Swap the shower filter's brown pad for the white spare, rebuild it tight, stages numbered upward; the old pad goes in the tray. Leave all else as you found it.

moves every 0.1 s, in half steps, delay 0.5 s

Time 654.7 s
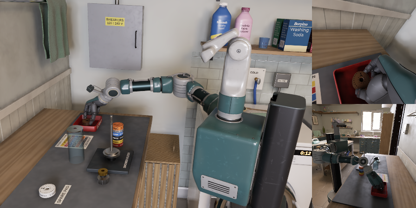C520 R427636546475595479435500576026t515519624i514574625m507545563r490543556l478542551e539585542

R501508497
R501508497
R501508497
R501498497
Rt502539486
hold
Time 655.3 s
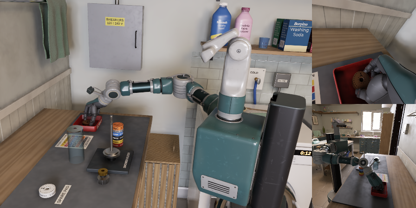C520 R427638546475595479435500576026t515519624i514574625m507545563r490543556l478542551e539586542

hold
hold
hold
Rt501524494i504476494
Rt500504500i501496500
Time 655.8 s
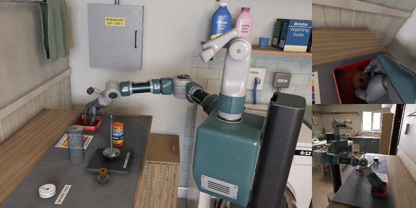C520 R427638546475595479435500576026t514519624i514574625m507545563r490543556l478542551e539587542

Rt500499500i500501500
Rt500499500i499501500
Rt500499500i499501500
Rt500498500i500502500
Rt500492500i500507500m500499503r500498502l500499502
Rt501489499i501512499m500499506r500499504l500499503
Rt501490499i501508500r500497505l501497504
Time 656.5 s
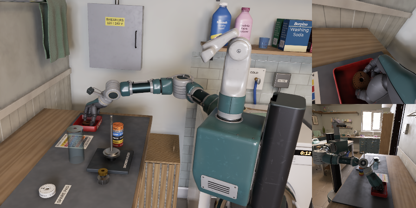C520 R427638546475595479435500576029t514517625i514575626m507545563r490543556l478542551e539587542

Rt501496500i501503500m500500506r500499506l501499505
R501494497t501501500i501498500m500500506r500500504
R501480497t500503501r500500504l500500503
R501460493i500499500
R501434482r500500502l500500502
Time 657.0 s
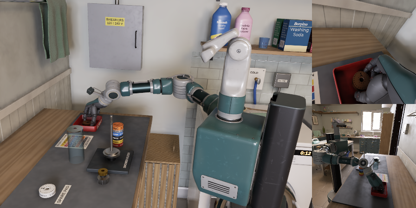C520 R427638546475595479435500576039t514510624i514583625m507544566r490542558l478541553e539587542

R501420465500498500500t500501500r500500501
R499416440500496500500r500500501e494460490
R499426420e488458486
R499436409500496500500e484460483
R499446403499496498500
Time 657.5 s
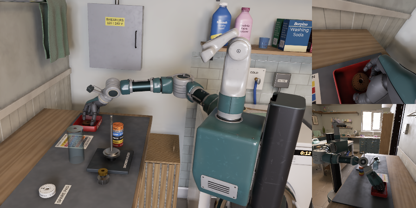C520 R427635546475595479435500576042t515508624i515585625m507544574r490540565l478539558e540585542

R500454400499496498500
R500458396500494500500
R499464394500494500500
R500468392500494500500e468474470
R499474390e466472464
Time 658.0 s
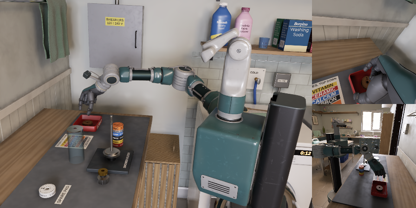C520 R427616531475595479433499574041t515509625i515585625m507544574r490540566l478539559e538575539

R499478390500496500500e465476463
R499484390500494500500e462480460
R499488390500494500500e460482456
R499492390500494500500e458484452
R499496390500494500500e460488450
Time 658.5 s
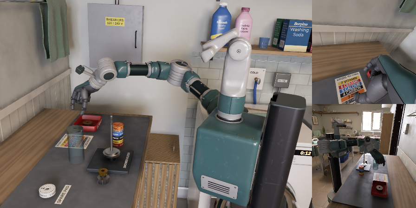C520 R427605502477595477430500571041t515509625i515585625m507544574r490540566l478539559e530566531

R499502390500494500500e458490446
R499508390499494498500e456494442
R499516390e457498440
R498526392500496500500e457506438
R500536396500494500500e459510439
